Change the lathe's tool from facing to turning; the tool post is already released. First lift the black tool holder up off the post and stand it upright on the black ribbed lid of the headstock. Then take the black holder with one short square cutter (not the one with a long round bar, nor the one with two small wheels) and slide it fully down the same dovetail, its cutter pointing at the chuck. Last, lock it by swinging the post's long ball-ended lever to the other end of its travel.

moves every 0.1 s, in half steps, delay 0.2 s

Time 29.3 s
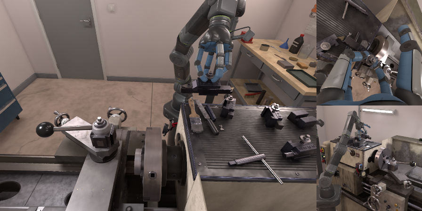C538 R547561365488581442401495513009t500489644i590500645m498514646r410500645e536579459

R599502487t498519487
R594508486497500500500t498519487
R587512483496502501500t498519487
R579518482t498519487
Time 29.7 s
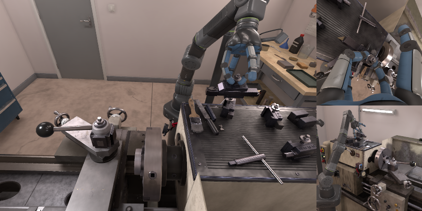C538 R567561362488580442401495513009t500489643i590500645m499514646r410500645e551580453

R572524480t498519487
R555530480500502500500t498519487m506468477
R538536477503504500500t498519487
R517534480504504499500t498519488
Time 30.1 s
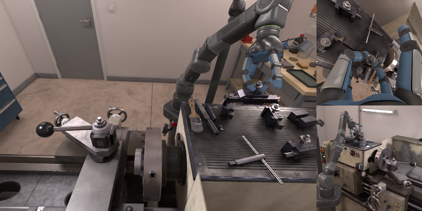C538 R582565358487579441401495515008t500490643i590500645m500514646r410500645e560583449

R510530483504502499500t498519488
R501514492t498519487
Rt498519487
Rt498519487
